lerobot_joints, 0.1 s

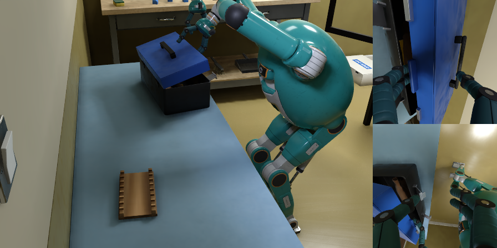R joints 125 122 -69 115 133 -96 -157, 361 -360 213, 4 35 -94, -99 -13 -9, 60, tips 0 -39 145, 12 38 146, -12 38 146. L joints 153 21 -82 96 -101 97 110, 470 -143 214, 71 5 -70, 70 4 71, 85, tips 0 52 146, 12 -50 146, -12 -51 146. Torso joints 336. Base. Camera 879 1451 788, -21 -84 -51, -97 25 0
{"right_j1.pos": 124.8, "right_j2.pos": 121.6, "right_j3.pos": -68.7, "right_j4.pos": 115.5, "right_j5.pos": 132.5, "right_j6.pos": -96.3, "right_j7.pos": -157.4, "right_grip.pos": 47, "right_thumb_x.pos": 0.0, "right_thumb_y.pos": -39.0, "right_thumb_z.pos": 145.1, "right_index_x.pos": 11.5, "right_index_y.pos": 37.9, "right_index_z.pos": 146.4, "right_middle_x.pos": -11.5, "right_middle_y.pos": 38.0, "right_middle_z.pos": 146.4, "left_j1.pos": 153.4, "left_j2.pos": 20.8, "left_j3.pos": -82.4, "left_j4.pos": 95.9, "left_j5.pos": -101.4, "left_j6.pos": 96.5, "left_j7.pos": 109.8, "left_grip.pos": 67, "left_thumb_x.pos": 0.0, "left_thumb_y.pos": 51.5, "left_thumb_z.pos": 145.9, "left_index_x.pos": 11.5, "left_index_y.pos": -50.1, "left_index_z.pos": 146.3, "left_middle_x.pos": -11.5, "left_middle_y.pos": -50.7, "left_middle_z.pos": 146.5, "t1.pos": 335.8, "forward.pos": 0.0, "left.pos": 0.0, "turn_left.pos": 0.0}

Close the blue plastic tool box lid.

{"right_j1.pos": 124.8, "right_j2.pos": 121.6, "right_j3.pos": -68.7, "right_j4.pos": 115.5, "right_j5.pos": 132.5, "right_j6.pos": -96.3, "right_j7.pos": -157.4, "right_grip.pos": 48, "right_thumb_x.pos": 0.0, "right_thumb_y.pos": -39.3, "right_thumb_z.pos": 145.1, "right_index_x.pos": 11.5, "right_index_y.pos": 38.3, "right_index_z.pos": 146.4, "right_middle_x.pos": -11.5, "right_middle_y.pos": 38.3, "right_middle_z.pos": 146.4, "left_j1.pos": 152.9, "left_j2.pos": 20.1, "left_j3.pos": -83.1, "left_j4.pos": 97.0, "left_j5.pos": -102.1, "left_j6.pos": 96.8, "left_j7.pos": 112.1, "left_grip.pos": 66, "left_thumb_x.pos": 0.0, "left_thumb_y.pos": 52.1, "left_thumb_z.pos": 146.3, "left_index_x.pos": 11.5, "left_index_y.pos": -47.8, "left_index_z.pos": 146.1, "left_middle_x.pos": -11.5, "left_middle_y.pos": -50.2, "left_middle_z.pos": 146.5, "t1.pos": 335.8, "forward.pos": 0.0, "left.pos": -0.1, "turn_left.pos": 0.0}
